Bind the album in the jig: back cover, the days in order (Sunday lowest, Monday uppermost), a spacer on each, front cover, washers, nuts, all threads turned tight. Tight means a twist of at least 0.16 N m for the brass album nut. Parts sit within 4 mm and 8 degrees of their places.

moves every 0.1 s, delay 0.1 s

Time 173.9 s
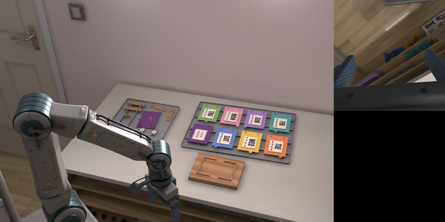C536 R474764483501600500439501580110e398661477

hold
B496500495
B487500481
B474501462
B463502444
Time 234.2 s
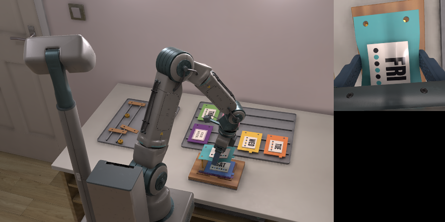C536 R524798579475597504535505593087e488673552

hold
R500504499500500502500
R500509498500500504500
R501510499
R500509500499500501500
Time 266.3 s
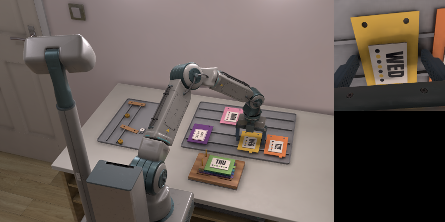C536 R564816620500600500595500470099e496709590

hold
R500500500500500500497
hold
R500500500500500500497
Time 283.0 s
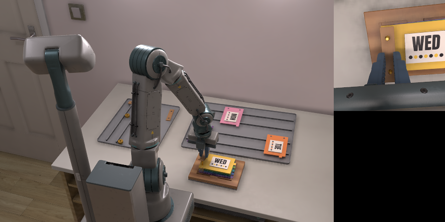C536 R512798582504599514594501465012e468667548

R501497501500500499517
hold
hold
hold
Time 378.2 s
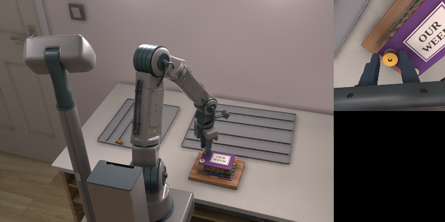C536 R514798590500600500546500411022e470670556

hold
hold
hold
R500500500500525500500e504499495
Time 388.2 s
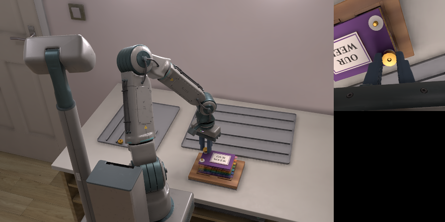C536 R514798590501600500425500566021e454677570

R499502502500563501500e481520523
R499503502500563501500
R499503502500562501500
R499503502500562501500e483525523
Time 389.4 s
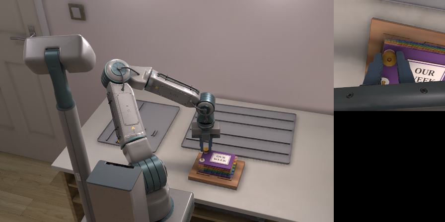C536 R514798590501600500599499483021e433704591

R499504501500562501500e494525513
R499504501500561501500e495523511
R499504502500559501500e495530513
R499504502500545502500e497528512
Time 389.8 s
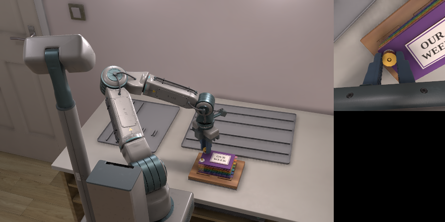C536 R514798590502600500553499415021e429714596

R499504502500528502500
R499504502501517501500
R499504502501514501500
R499504502501514501500
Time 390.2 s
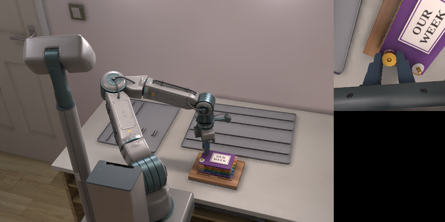C536 R514798590501600500516500401021e428721599

R499504502500514501500
R499504502500514501500
R500504502500515501500e500526509
R500503502501513501500e499553516
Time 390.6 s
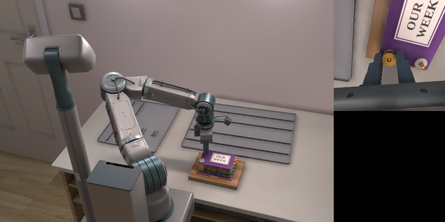C536 R514798590501600500497500400021e427722599

R500501502e497549514
R500500502500503500510e499525506
R500500502501501500509e500505501
Re501500500
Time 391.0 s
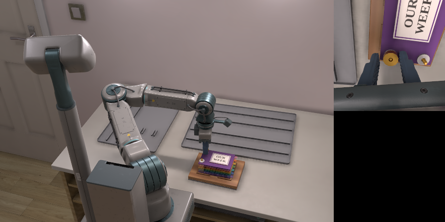C536 R514798590500600499487499401031e426737604

hold
R500499500500493500500
R500500500500474500500e499494499
R500500500500455499500
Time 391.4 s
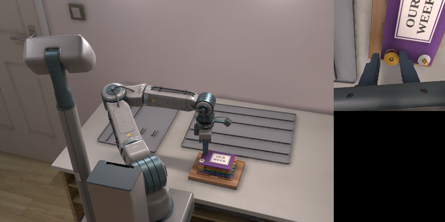C536 R514798591500600500493500400030e426737604

R500500499501445499500e499487497
R500500500501443500500
R500500500500443500500e502485496
R500500500500444499500
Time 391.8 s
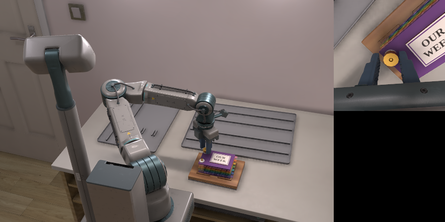C536 R514798590500600500563500422030e427732603

R500500500501444499500e501484495
R500500500501444500500
R501500500501443500500e503483495
R500500500501443499500
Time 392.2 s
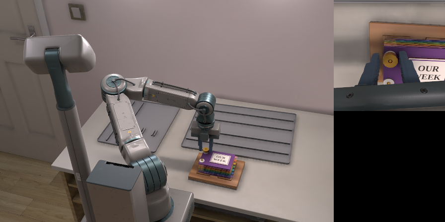C536 R514798590500600500599500489030e427725600

R500500500500443499500e502482493
R500500500500448500500
R500500500500461500500e503489496
R500500500501475500479
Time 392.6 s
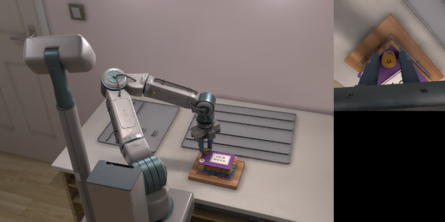C536 R514798590500600500581500559030e429717598

R500500500500488500500
R500500500500496500500
hold
hold
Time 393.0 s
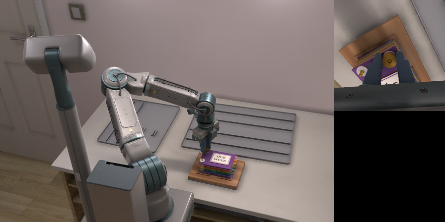C536 R514798590500600500570500571021e429715597

hold
R500501501500514500500
R501502501500528500500
R501503501500536500500e498515506
R501504501500535500500
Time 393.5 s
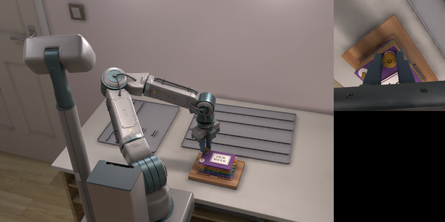C536 R514798590500600500582500558021e429717598

R501504501500524500500
hold
hold
hold
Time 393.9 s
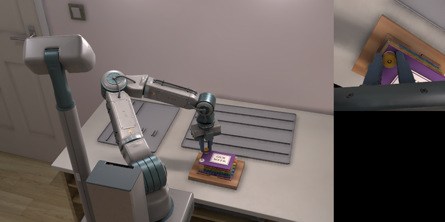C536 R514798590500600500596500528021e428720599

R501504501500525501500e501511505
R501504500499549501500e499520508
R501504500499563501500e500522508
R501504500499560500500e499519506
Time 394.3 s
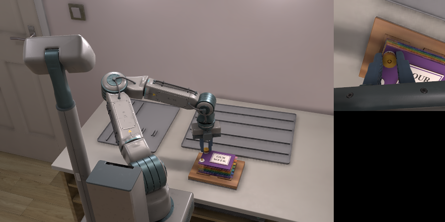C536 R514798591500600500600500498021e428723600

R501504500500540501500e500514505
hold
R500503501500504501500
hold
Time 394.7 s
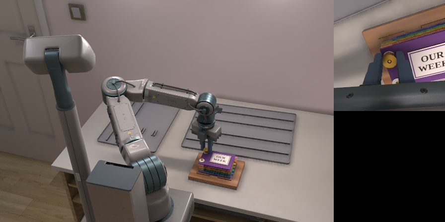C536 R515799590501600500584500446021e428729602

hold
R500504500500519500500
R501504500500533500500e502510503
R500504500500528501500e501511504
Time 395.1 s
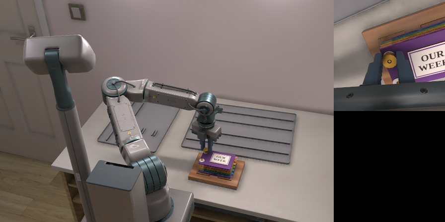C536 R515799590501600500580499439021e427729602

R500504501500513501500e501506502
hold
hold
hold
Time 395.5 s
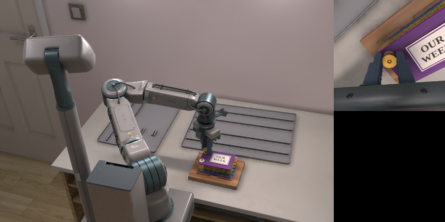C536 R515799590501600500563499422021e427731603

R500502501
R500500501500501500510
hold
R500498500
R500489499501499501500
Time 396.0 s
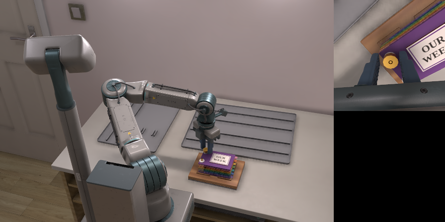C536 R515799591501600500562499422031e427731602

R498479501501495501500
R491478504500482500500e489483491
R484484508500467499500e480485488
R479493510500457500500e477486487
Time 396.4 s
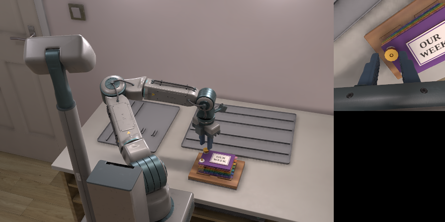C536 R513792591500600500569500428031e426726600

R478498511501454500500e477485485
R478500511500453500500e478485484
R478500511500453500500e479484483
R478500511500453500500e481484483
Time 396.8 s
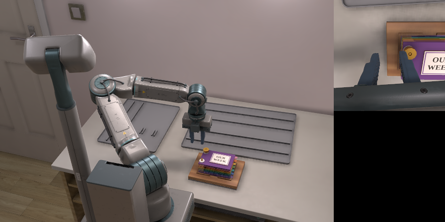C536 R504790595500600500598500482031e417721594

R478500511501453500500e482484482
R478500511501453500500e483484481
R478500511501453500500e485484481
R478501511500453500500e486483481
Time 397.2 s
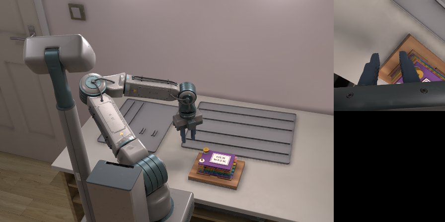C536 R495790599500600500589500546031e410714586

R479502511500453500500e489484482
R479504511500453500500e490485482
R479504511501453500500e491485482
R478505511501453500500e493485482
